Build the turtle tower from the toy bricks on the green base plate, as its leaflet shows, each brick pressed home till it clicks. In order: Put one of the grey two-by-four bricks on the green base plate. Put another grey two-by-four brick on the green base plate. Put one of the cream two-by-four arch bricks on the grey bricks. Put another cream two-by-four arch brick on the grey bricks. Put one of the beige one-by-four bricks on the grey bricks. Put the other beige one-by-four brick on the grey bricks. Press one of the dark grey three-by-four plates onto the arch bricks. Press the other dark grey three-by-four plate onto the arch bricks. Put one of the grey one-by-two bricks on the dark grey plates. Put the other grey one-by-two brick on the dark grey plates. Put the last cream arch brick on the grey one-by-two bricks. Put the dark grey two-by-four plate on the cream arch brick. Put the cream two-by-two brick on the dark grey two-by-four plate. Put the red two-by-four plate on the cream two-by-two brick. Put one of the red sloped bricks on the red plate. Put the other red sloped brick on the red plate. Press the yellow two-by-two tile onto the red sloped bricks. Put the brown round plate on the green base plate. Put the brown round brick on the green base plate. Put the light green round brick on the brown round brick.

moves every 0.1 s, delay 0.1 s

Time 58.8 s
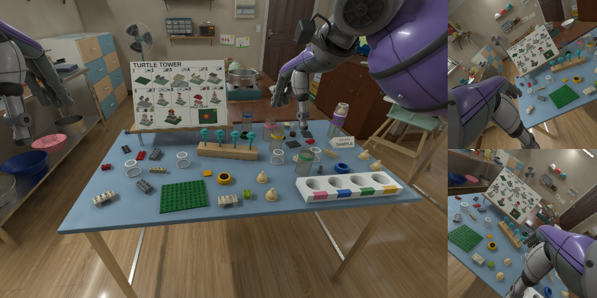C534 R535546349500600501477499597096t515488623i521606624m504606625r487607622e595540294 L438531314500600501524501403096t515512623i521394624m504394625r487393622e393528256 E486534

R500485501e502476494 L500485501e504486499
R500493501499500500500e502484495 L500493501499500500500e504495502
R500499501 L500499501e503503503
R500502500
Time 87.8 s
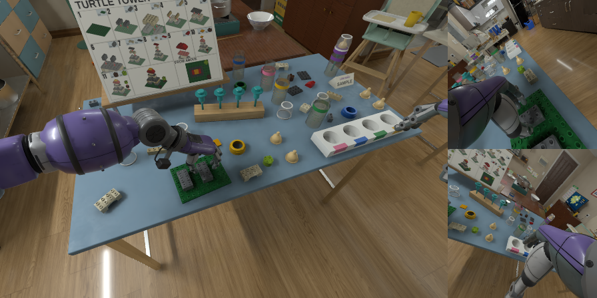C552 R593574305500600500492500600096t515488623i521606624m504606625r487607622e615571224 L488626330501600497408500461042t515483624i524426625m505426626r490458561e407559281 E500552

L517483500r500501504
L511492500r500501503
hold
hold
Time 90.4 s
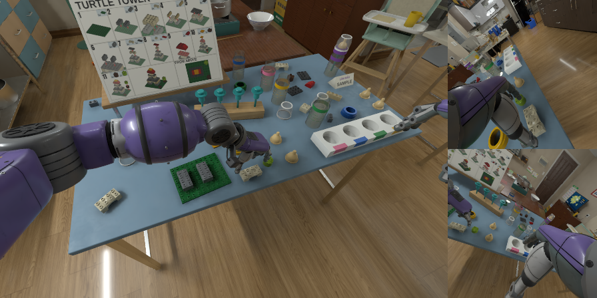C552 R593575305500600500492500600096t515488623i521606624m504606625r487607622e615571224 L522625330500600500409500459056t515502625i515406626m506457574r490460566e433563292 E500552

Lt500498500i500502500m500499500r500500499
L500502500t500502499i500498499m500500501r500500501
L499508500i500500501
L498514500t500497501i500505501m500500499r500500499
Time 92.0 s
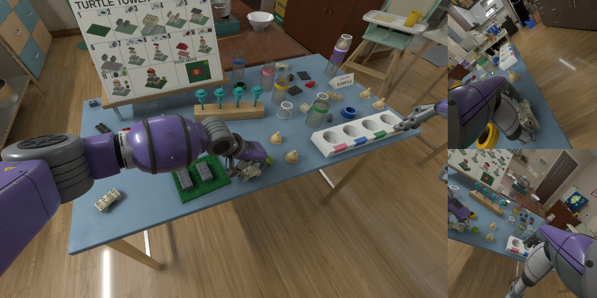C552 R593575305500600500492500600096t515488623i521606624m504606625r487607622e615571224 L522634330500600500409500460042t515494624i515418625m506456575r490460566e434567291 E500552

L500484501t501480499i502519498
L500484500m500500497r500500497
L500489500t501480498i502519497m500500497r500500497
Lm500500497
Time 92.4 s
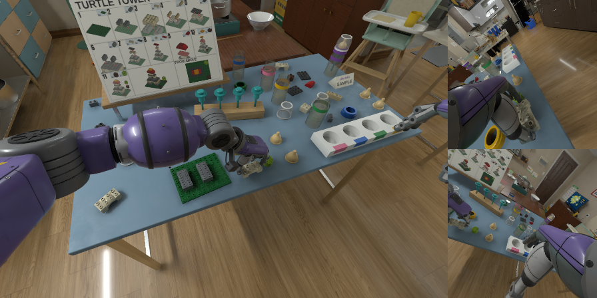C552 R593575305500600500492500600096t515488623i521606624m504606625r487607622e615571224 L522627330500600500409500460039t515492625i516419626m506456571r490460563e432565291 E500552

Lm500500497r500500497
Lm500500497r500499497
L498499500
L490494498t502481498m500500497r500499497
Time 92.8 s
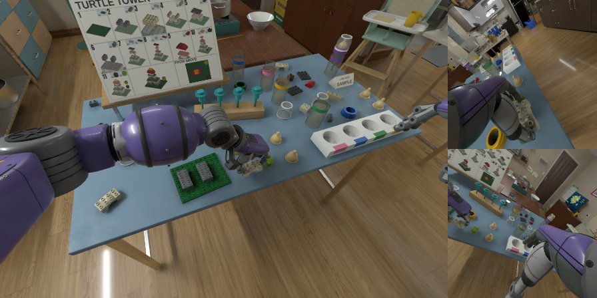C552 R593575305500600500492500600096t515488623i521606624m504606625r487607622e615571224 L522627330500600500409500460039t515492625i516419626m506456567r490459559e432565291 E500552

L480487497
L466483495500499499500m500500497r500499498e465487493
L456482493500498499500e457485488
L449486492e454486482
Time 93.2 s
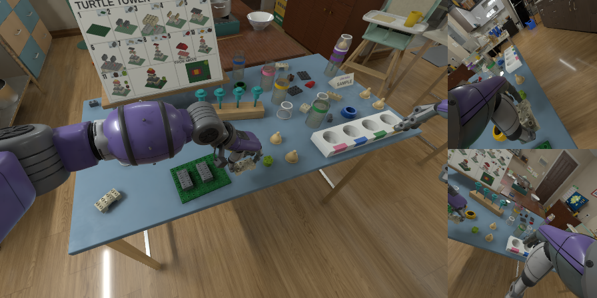C552 R593575305500600500492500600096t515488623i521606624m504606625r487607622e615571224 L511621328501600500409501459039t516492624i516419625m506456564r490458556e419560288 E500552

L446489492499499500500i501519497m500499499r500499499e454486477
L447494492499499500500e458487475
L449497492
L463503494499499500500
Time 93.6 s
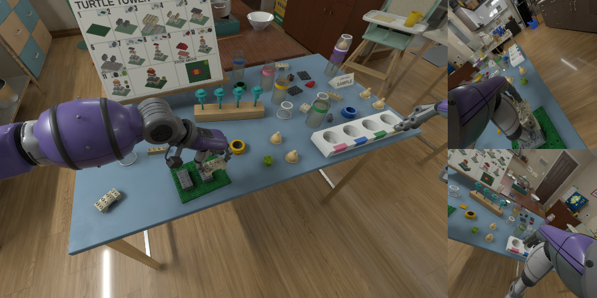C552 R593575305500600500492500600096t515488623i521606624m504606625r487607622e615571224 L489617325501600500410501457040t516492624i515419625m506455563r490457555e401555278 E500552

L476508496
L490512498
L496512499
L500507500
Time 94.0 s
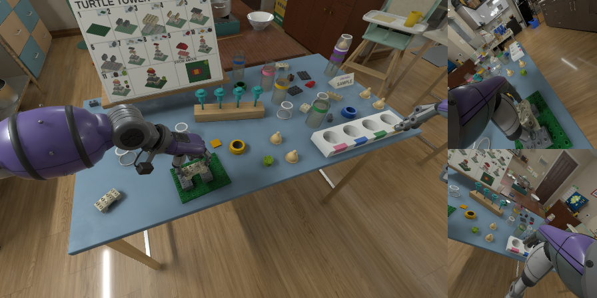C552 R593574305500600500492500600096t515488623i521606624m504606625r487607622e615571224 L480621323502600499410501456040t516492624i515419625m506455563r490457555e397555274 E500552

hold
hold
L500500500
L500501500
L500506500501501500500
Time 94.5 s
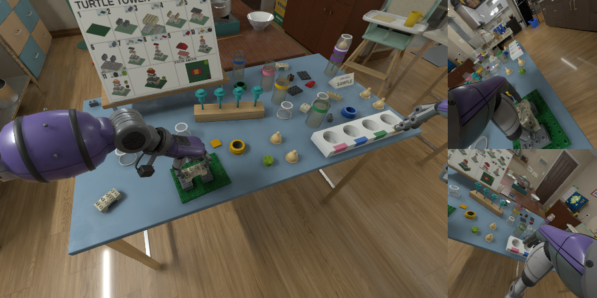C552 R593574305500600500492500600096t515488623i521606624m504606625r487607622e615571224 L480622323501600499410501456040t516492624i515419625m506455563r490457555e398556274 E500552

L501511500501502501500
L501512500
L501510500
L500508500
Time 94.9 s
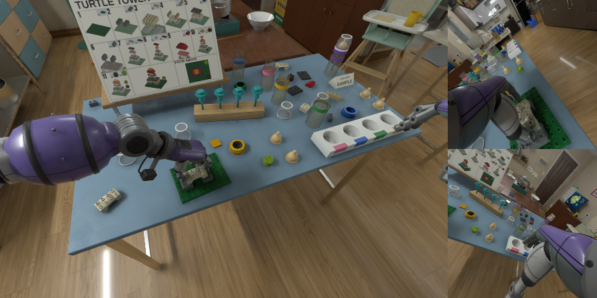C552 R593574305500600500492500600096t515488623i521606624m504606625r487607622e615571224 L480627323501600500409501458040t516492624i515419625m506455563r490457555e399558275 E500552

L500506500
hold
hold
L499504500
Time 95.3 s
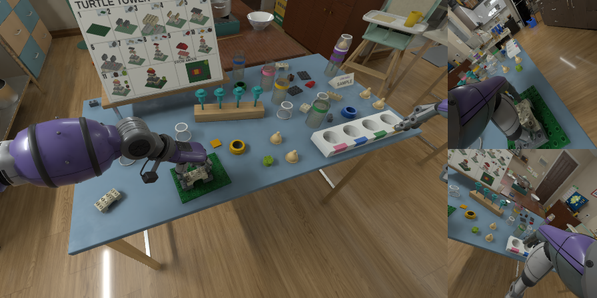C552 R593574305500600500492500600096t515488623i521606624m504606625r487607622e615571224 L480627323501600500409501458040t516493624i515420625m506455563r490457555e399558275 E500552

L499507500t500480498
L499510499
L498511499
L498510499
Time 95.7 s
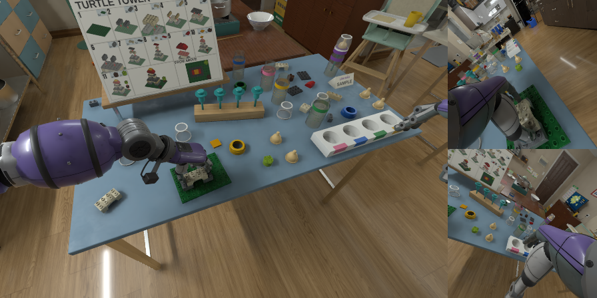C552 R593574305500600500492500600096t515488623i521606624m504606625r487607622e615571225 L481629324501600501409501458040t515493624i515420625m506455563r490457555e399559275 E500552

L498508499
L498504500
L499501500
L500501500
hold
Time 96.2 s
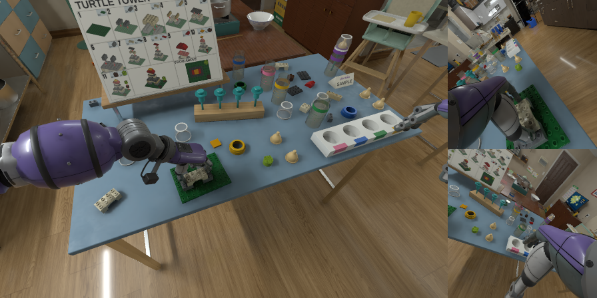C552 R593574305500600500492500600096t515488623i521606624m504606625r487607622e615571224 L480628323501600500409501458040t515493624i515420625m506455563r490457555e399559274 E500552

L499501500
hold
Lt500485499i502514498
Lt500495500i501505500
L500500500t500501500i500499500
Lt500502500
L500498500t500502500i500499500
L499489500t500502500i500498500
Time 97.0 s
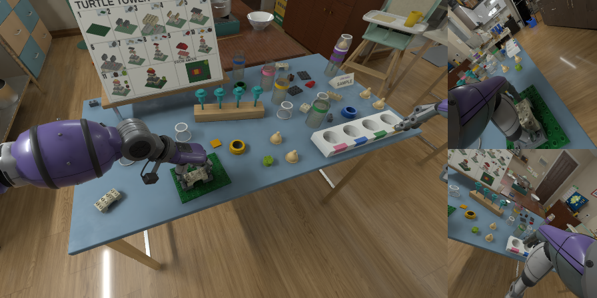C552 R593574305500600500492500600096t515488623i521606624m504606625r487607622e615571224 L480628323500600500409501458043t515495624i515418625m506455563r490457555e399559274 E500552

L496479499500499500500t500503500i500497500e493487499
L480474495500495500500t500507500i500490500m500501504r500502504e481482488
L461477490500490500500t500504500m500501506r500501505e470480473
L447485486500487500500t500502500r500500506
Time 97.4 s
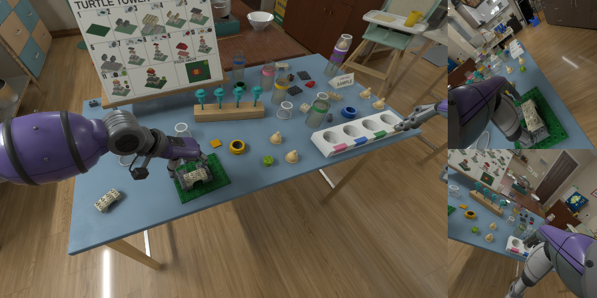C552 R593574304500600500492500600096t515488623i521606624m504606625r487607622e615571224 L469618321500600501414501449053t515500624i515408625m506456567r490458559e392552269 E500552

L445492486500488500500t500499500m500500506r500501506
L465499490499493500500m500500506r500501505
L486500496499497500500r500502504
hold
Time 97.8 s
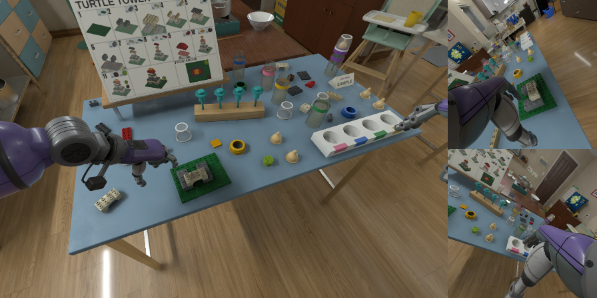C552 R593574305500600500492500600096t515488623i521606624m504606625r487607622e615571225 L457617317501600500419501441052t515500624i515407625m506456573r490459565e383547257 E500552

Lm500500501
hold
Le501507497
Le501515493
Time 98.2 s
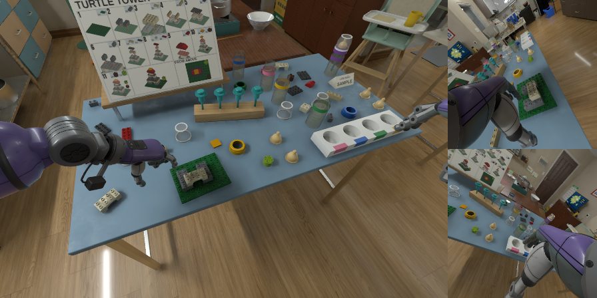C552 R593574305500600500492500600096t515488623i521606624m504606625r487607622e615571224 L457617318500600500419501441052t515499624i515407625m506456574r490460566e383549257 E500552

Le502519492
Le503520491
Le504522490
Le505522491
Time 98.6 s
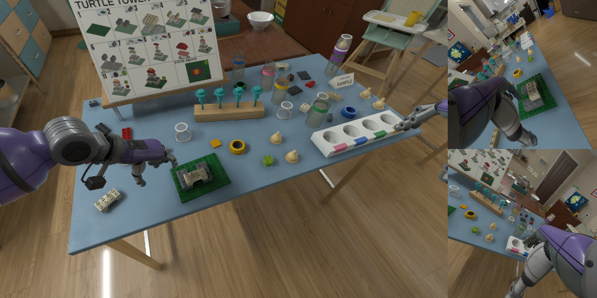C552 R593574305500600500492500600096t515488623i521606624m504606625r487607622e615571224 L457617318501600500419501441052t515499624i515407625m506456574r490460566e385557253 E500552

Le507524491
Le509526490
Le511527490
Le514529490
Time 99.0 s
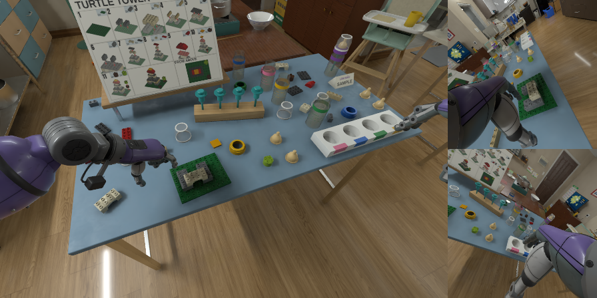C552 R593574305500600500492500600096t515488623i521606624m504606625r487607622e615571224 L457617317501600500419501441052t515499624i515407625m506456574r490460566e388567249 E500552

Le517531489
Le520532490
Le524533490
Le528534491
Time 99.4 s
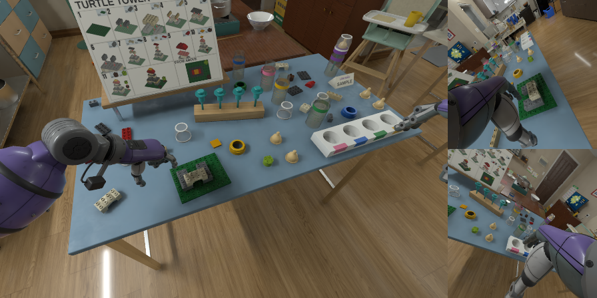C552 R593574305500600500492500600096t515488623i521606624m504606625r487607622e615571224 L457617317501600500419501441052t515499624i515407625m506456574r490460566e396581244 E500552

Le532532492
Le536531494
L500500501e539529496
Le539526498
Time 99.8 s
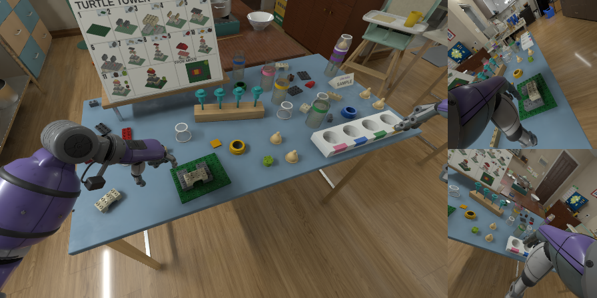C552 R593575305500600500492500600096t515488623i521606624m504606625r487607622e615571224 L457617317501600500419501441052t515499624i515407625m506456574r490460566e411594241 E500552

hold
Le509505500
hold
hold
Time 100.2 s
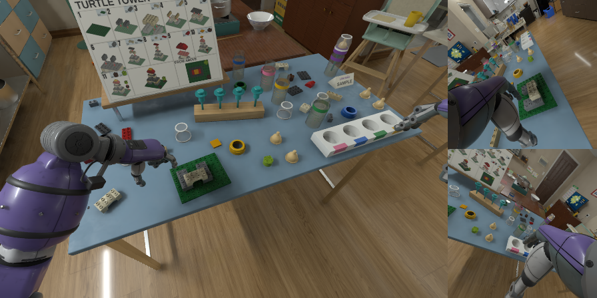C552 R593574305500600500492500600096t515488623i521606624m504606625r487607622e615571224 L457617318501600500419501441052t515499624i515407625m506456574r490460566e417598241 E500552

L491501497500498501500
L480503494500495501500
L466505491500492500500
L456506489500490500500
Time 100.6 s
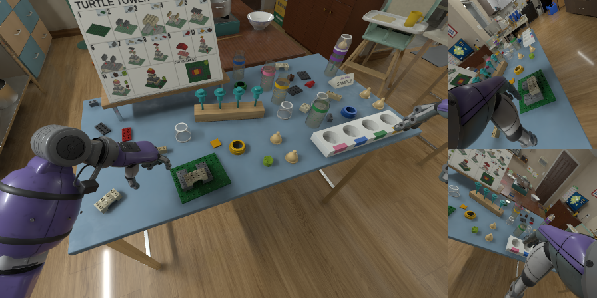C552 R593575305500600500492500600096t515488623i521606624m504606625r487607622e615571224 L449618315500600500423500436052t515499624i515407625m506456574r490460566e413597236 E500552

L450507486500489500500e486495470
L448508486500489501500e489495470
L451509486500489501500e491495474
L455511488500490501500e493495477
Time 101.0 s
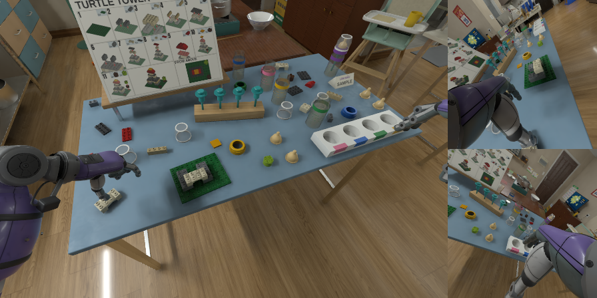C552 R593574305500600500492500600096t515488623i521606624m504606625r487607622e615571224 L425622309500600500436500423052t515499624i515407625m506456574r490460566e408595223 E500552

L467511491499492500500e497497484
L479508495500495501500
L490505497500497501500
hold
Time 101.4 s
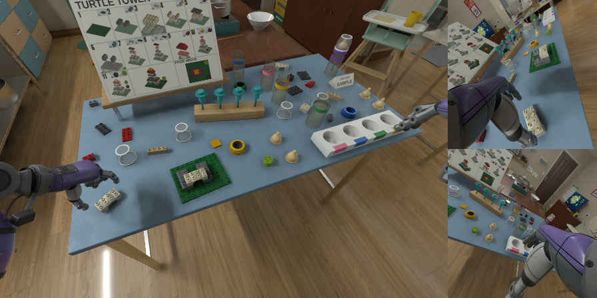C552 R593575305500600500492500600096t515488623i521606624m504606625r487607622e615571224 L418625307499600500441500419052t515499624i515407625m506456574r490460566e407594218 E500552

hold
hold
hold
L500507501500501500500
L500515502500502499500
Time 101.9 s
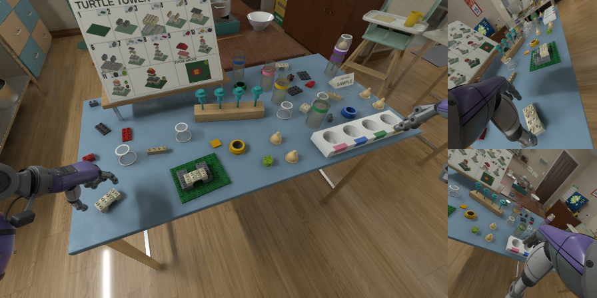C552 R593575305500600500492500600096t515488623i521606624m504606625r487607622e615571224 L418626307499600500441500419052t515499624i515407625m506456574r490460566e408594218 E500552

L501518501
L501517501t500496500i500504500
L500514500t500494500i500506500
L500510500t500494500i500506500
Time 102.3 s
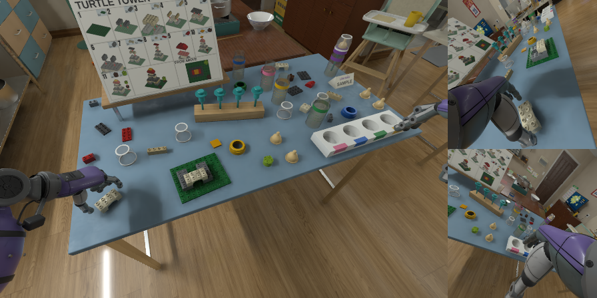C552 R593575305500600500492500600096t515488623i521606624m504606625r487607622e615571224 L418633308500600500440500420048t515497624i515411625m506456574r490460566e409595218 E500552

L500505500t500494500i500506500
Lt500495500i500506500
L500501500t500495500i500506500
Lt500497500i500503500
L500498500t500490500i501510500m500500498r500499498
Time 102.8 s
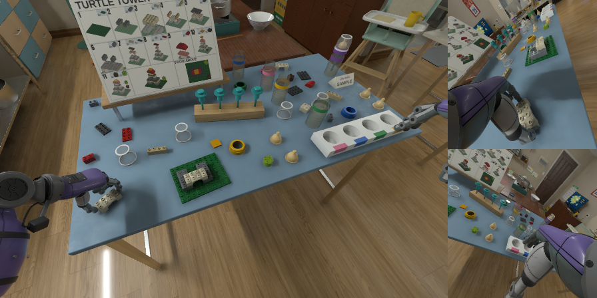C552 R593575305500600500492500600096t515488623i521606624m504606625r487607622e615571224 L418635308500600500440500420040t515492624i515416625m506456574r490460566e410595218 E500552

L500495500t501483499i502517499m500500497r500500497
L500491500t501480498i502519498m500500497
L500487500t501479498i501519498m500500497r500500497
L500484500m500500497r500500497
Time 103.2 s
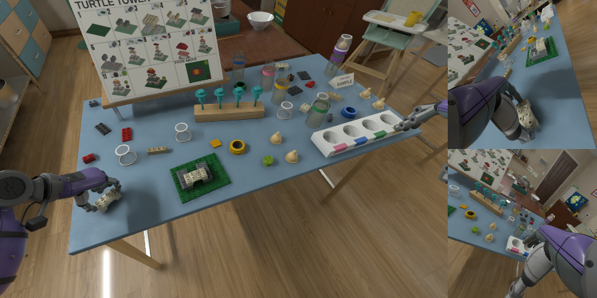C552 R593575305500600500492500600096t515488623i521606624m504606625r487607622e615571224 L418631308500600500440500420038t515490624i515418625m506456571r490460563e409595218 E500552

L500484500i501520498m500500497
L500490500t502480498m500500497r500499497
L500496500
Lm500500497r500499497
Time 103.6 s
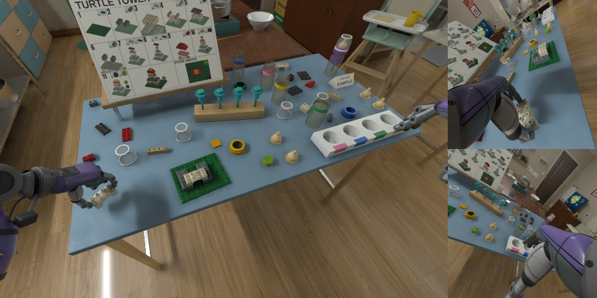C552 R593575305500600500492500600096t515488623i521606624m504606625r487607622e615571224 L418627308500600500440500420038t515491624i515418626m506456567r490459559e407594219 E500552

hold
L501499501500501500500i502519497m500500497r500499498
L509491504500503500500e501501508
L520483508500506500500e500501516
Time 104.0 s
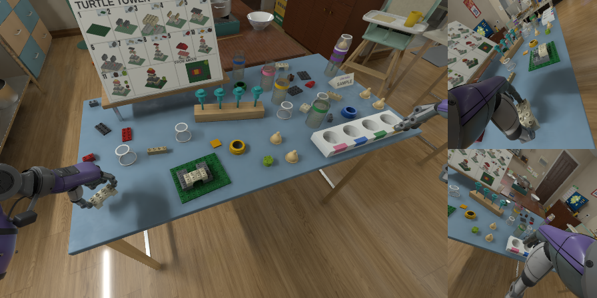C552 R593575305500600500492500600096t515488623i521606624m504606625r487607622e615571224 L418626308500600500439500421038t515491624i515418626m506456564r490458557e407594220 E500552

L535481514500509500500m500499499r500499499e501502525
L547484520500512499500e505503534
L555488523500513499500e511504539
L556493523500513499500e516504540
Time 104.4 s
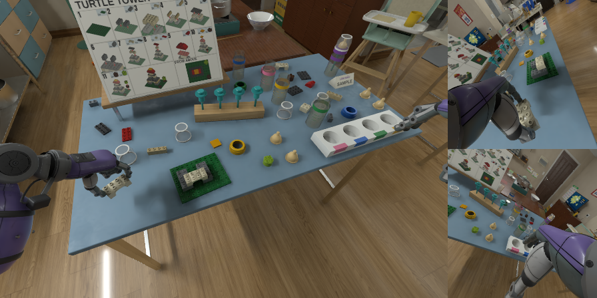C552 R593574305500600500492500600096t515488623i521606624m504606625r487607622e615571224 L437619315500600500427500432039t515491624i515418625m506455563r490457556e409595233 E500552

L557496523500513499500e521505541
L557497523500513499500e525503541
L556499523500513499500e527501539
L556500523500513499500e530499538
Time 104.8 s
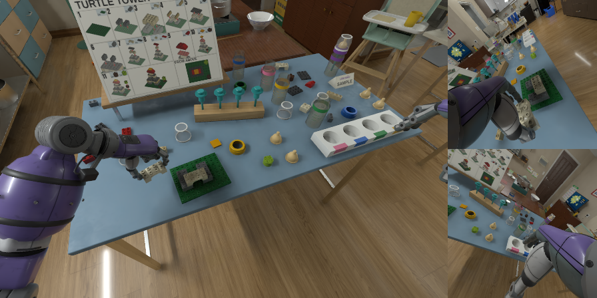C552 R593574305500600500492500600096t515488623i521606624m504606625r487607622e615571224 L458617324501600499416500445039t515491624i515418625m506455563r490457556e419596250 E500552

L546503518500511499500
L534505514501508499500
L518509507501504499500
L506511502
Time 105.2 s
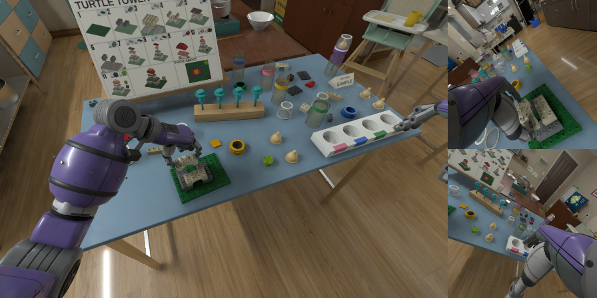C552 R593575305500600500492500600096t515488623i521606624m504606625r487607622e615571224 L476620331502600499409501458039t515491624i515418625m506455563r490457556e428595259 E500552

L500509500
hold
hold
hold
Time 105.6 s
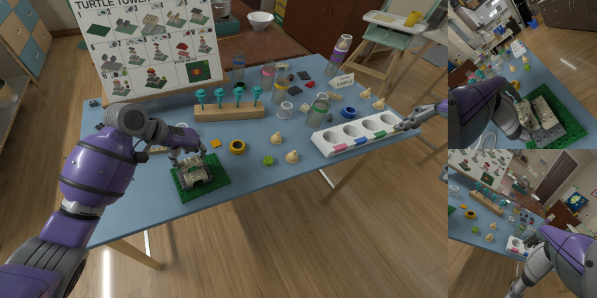C552 R593575305500600500492500600096t515488623i521606624m504606625r487607622e615571224 L476622331502600499409502458039t515491624i515418625m506455563r490457556e428596259 E500552

L500505500500500501500
L500510499
L501512499501501501500
L500509500
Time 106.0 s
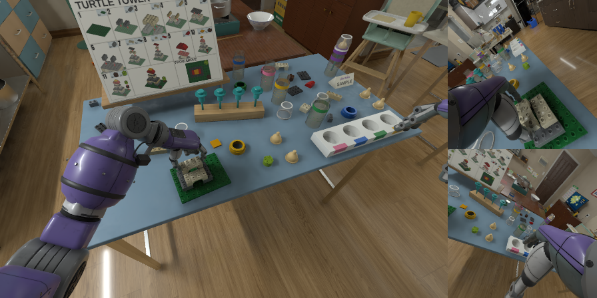C552 R593575305500600500492500600096t515488623i521606624m504606625r487607622e615571224 L476625331501600500409501459039t515491624i515418625m506455563r490457556e428597258 E500552

L500506499
L501503498
L501503499
L501503500
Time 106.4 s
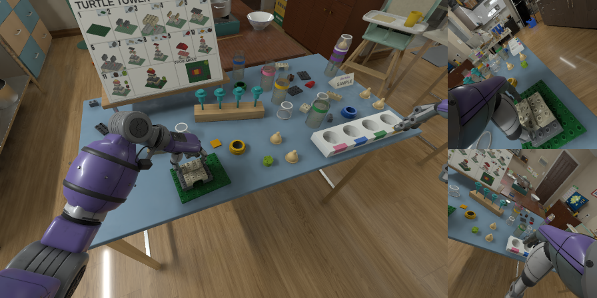C552 R593575305500600500492500600096t515488623i521606624m504606625r487607622e615571224 L477627331501600500409501459039t515491624i515418625m506455563r490457556e429597257 E500552

L500503500
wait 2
L500501499499499500500
L499500498
L499502498500499500500
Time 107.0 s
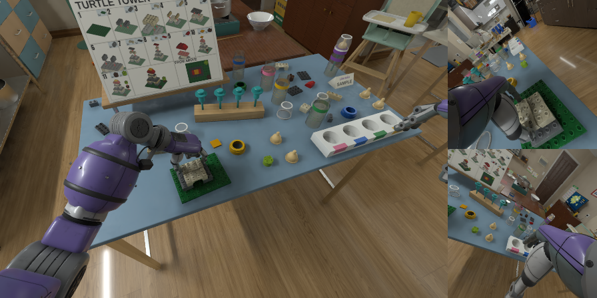C552 R593575305500600500492500600096t515488623i521606624m504606625r487607622e615571224 L477627331500600500409500458039t515491624i515418625m506455563r490457556e429597257 E500552

L500504499
L500506500
L499507500
L499509499
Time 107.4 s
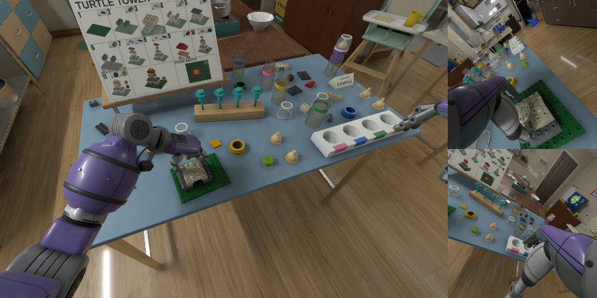C552 R593575305500600500492500600096t515488623i521606624m504606625r487607622e615571225 L477628331501600500409501458039t515491624i515418625m506455563r490457556e429597256 E500552

L499511499
L499509499
L499507499
L499504499
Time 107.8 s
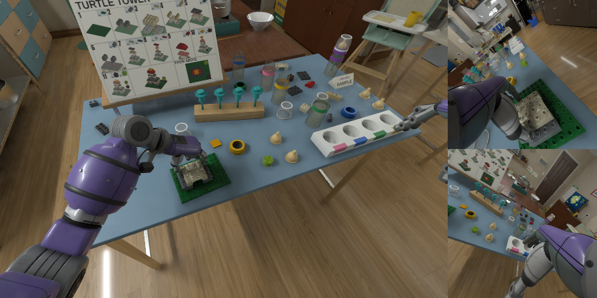C552 R593575305500600500492500600096t515488623i521606624m504606625r487607622e615571225 L476629331501600501409501458039t515490624i515418625m506455563r490457556e428598256 E500552

L500500500
L500500500
hold
hold
hold
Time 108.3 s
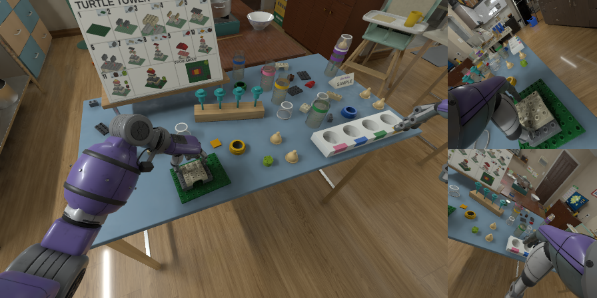C552 R593575305500600500492500600096t515488623i521606624m504606625r487607622e615571224 L476628330501600500409501458040t515491624i515417625m506455563r490457556e428597256 E500552

L500500500t501490500i501510500
Lt500499500i500500501
L500499500t500501500i500499500
L500497500t500502500i500499500
L500489501t500502500i500499500
L497479504500502500500t500501500
L483478517500506500500t500506500i500493500m500501503r500501502
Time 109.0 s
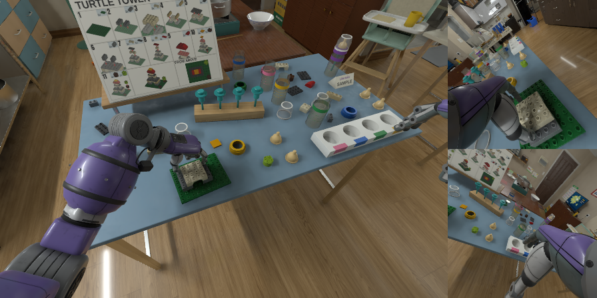C552 R593575305500600500492500600096t515488623i521606624m504606625r487607622e615571224 L476624331500600500409501459043t515493624i515415626m506455563r490457556e428596258 E500552

L467483531500510500500t500506500i500492500m500500506r500502506
L457487541500513501500m500500506r500502508
L456490542500514501500m500500506r500502506
L461499538500512500500m500501505r500501504
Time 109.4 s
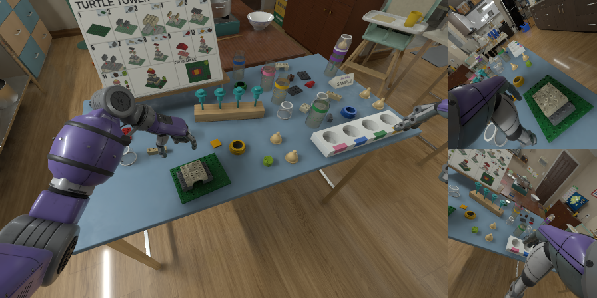C552 R593575305500600500492500600096t515488623i521606624m504606625r487607622e615571224 L463618344500600500404500473052t515499625i515407626m506456569r490459562e424584273 E500552

L471510529500509500500m500501504r500500503
L484518516500505501500m500500503r500500502
L493520505
L499515499
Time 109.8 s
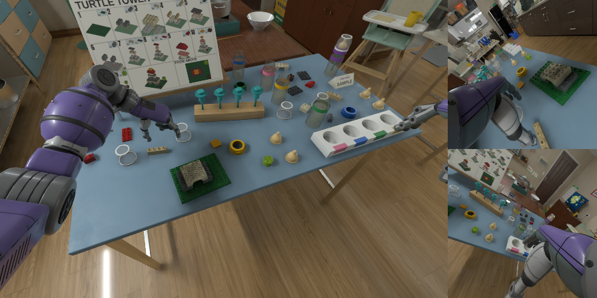C552 R593575305500600500492500600096t515488623i521606624m504606625r487607622e615571224 L452623354500600500401500484052t515499625i515407626m506457574r490460566e426577281 E500552

hold
hold
hold
L500500501
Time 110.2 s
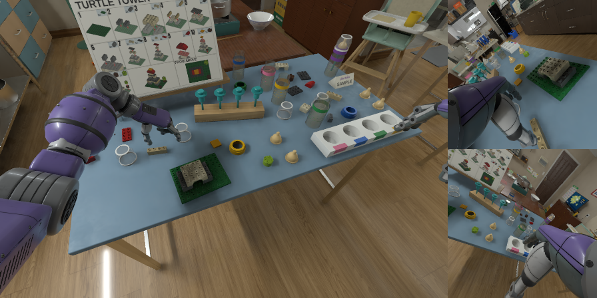C552 R593575305500600500492500600096t515488623i521606624m504606625r487607622e615571224 L452625354500600500401500483052t515499625i515407626m506456574r490460566e426577281 E500552

Le492495501
Le486491501
Le484489500
Le486489501
